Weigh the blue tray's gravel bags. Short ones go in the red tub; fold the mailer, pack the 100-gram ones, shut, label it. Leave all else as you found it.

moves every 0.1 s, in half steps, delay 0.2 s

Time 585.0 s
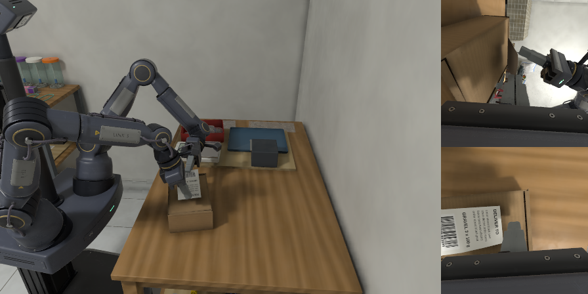C529 R476661456534594505514500401000e394577414 L472659485488521403497402479000e429586547

R498510511 L498528499
R494526522 L497512500
R494538524
R495538514
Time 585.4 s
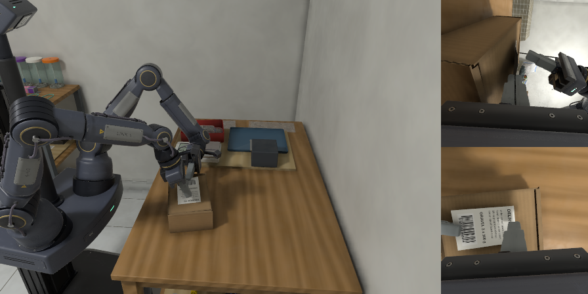C529 R476664461534594505514500401000e396578417 L472666485488521403497402479000e434590546

R497524503
R497510500 L498498499
hold
hold
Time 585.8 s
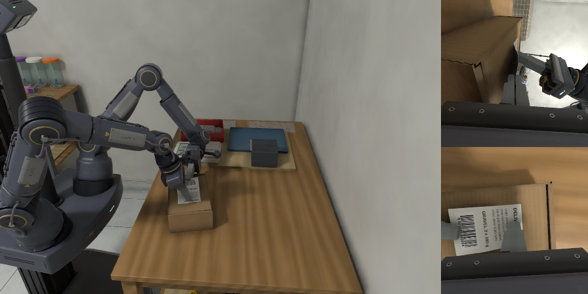C529 R475670464534594505514500401000e399579420 L472666485488521403497402479000e434590546

hold
L498498499500500500512
hold
hold
hold
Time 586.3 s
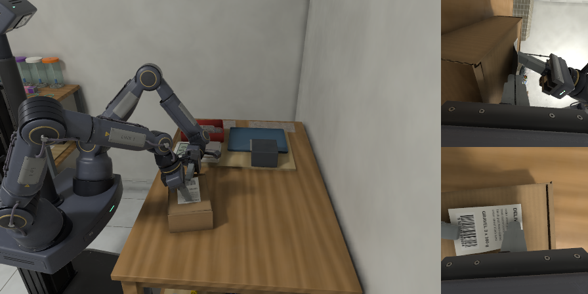C529 R475670464534594505514500401000e399579420 L472666485488521403497402479000e434590546

hold
hold
L499498504
L496496523503500500500
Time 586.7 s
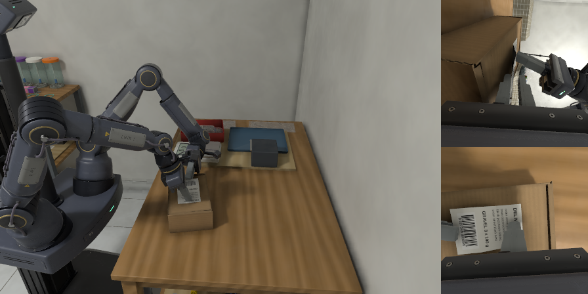C529 R475670464534594505514500401000e399579420 L472666485488521403497402479012e434590546

L493496542508500499500
L492498552518498497500
L493502542525500496500
L495510527525500496500
